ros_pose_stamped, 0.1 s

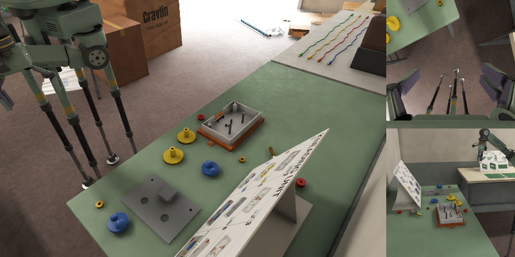R 415 -378 241, 16 2 -99, -59 -80 -11, 120. Base. Camera 1100 -656 622, -39 64 -66, 87 49 -3
pose: {position: {x: 0.4145, y: -0.3782, z: 0.2410}, orientation: {x: -0.947, y: 0.313, z: -0.071, w: 0.034}}
gripper: {position: 0.1200}
base: {forward: 0.0000, left: 0.0000, turn_left: 0.000}

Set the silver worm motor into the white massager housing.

pose: {position: {x: 0.4169, y: -0.3780, z: 0.2398}, orientation: {x: -0.947, y: 0.313, z: -0.069, w: 0.034}}
base: {forward: 0.0355, left: 0.0055, turn_left: -0.048}
